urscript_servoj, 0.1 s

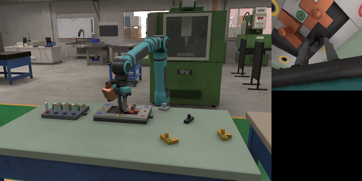R joints 6 3 101 0 76 22, 675 -63 917, 0 0 -100, 47 88 0, 34. Camera 1772 459 1331, -90 -36 -26, -37 93 -1
servoj([0.1023, 0.0442, 1.7701, 0.0015, 1.3233, 0.3897])
rq_move(175)

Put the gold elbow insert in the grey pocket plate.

servoj([0.0668, 0.0561, 1.6962, 0.0012, 1.3860, 0.4252])
